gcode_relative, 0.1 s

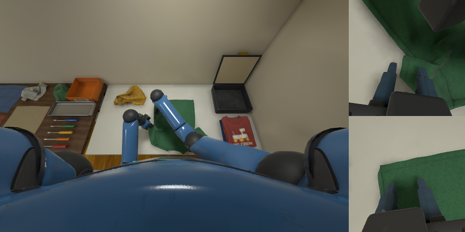R 586 98 73, 46 1 -89, 2 -100 0, 35. L 403 167 67, 22 -22 -95, -69 -72 0, 33. Base. Head 0 63. Camera 93 0 796, 46 0 -89, 0 -100 0

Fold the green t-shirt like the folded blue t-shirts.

T1 G91 G1 X6.4 Y11.2 Z-3.8 A0.1 B-0.2 C-0.1 S34.5
T2 G91 G1 X0.8 Y-1.0 Z-3.1
